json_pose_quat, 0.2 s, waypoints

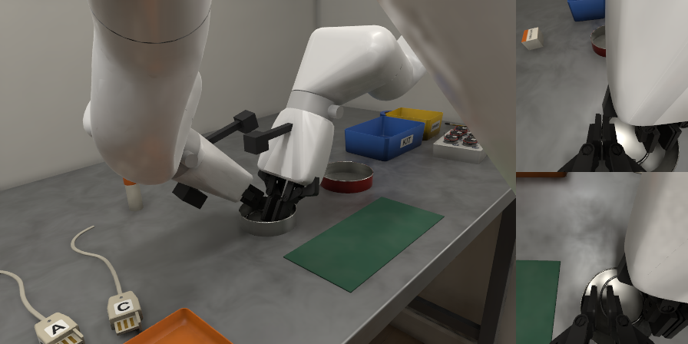R 549 -76 30, 5 50 -86, 100 -8 1, 13. L 612 -79 37, -11 -74 -67, -98 21 -7, 2. Camera 198 350 311, 63 -69 -37, -75 -66 -5
{"right": {"position": [0.549, -0.076, 0.030], "rotation": [0.173, -0.710, -0.654, -0.195], "gripper": 0.013}, "left": {"position": [0.612, -0.079, 0.037], "rotation": [0.298, 0.564, -0.717, 0.281], "gripper": 0.002}}

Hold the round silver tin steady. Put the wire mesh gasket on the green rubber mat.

{"right": {"position": [0.549, -0.076, 0.028], "gripper": 0.007}, "left": {"gripper": 0.000}}
